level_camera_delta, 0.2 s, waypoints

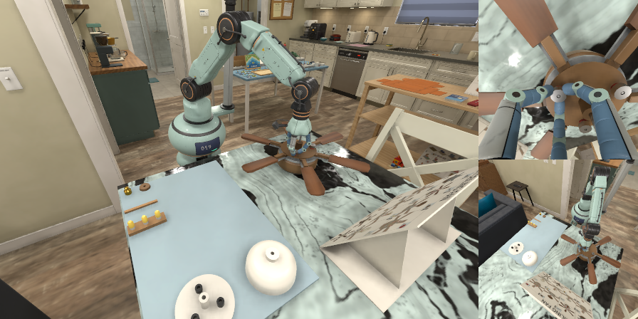R 228 474 743, 1 100 0, 55 0 84, 19, tips 0 -17 145, 16 7 145, -14 11 145. Base. Camera 574, 0 57 82, 100 0 0

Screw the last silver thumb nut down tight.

R499498499500501500485t500521487i469493480m525474477 B500500500
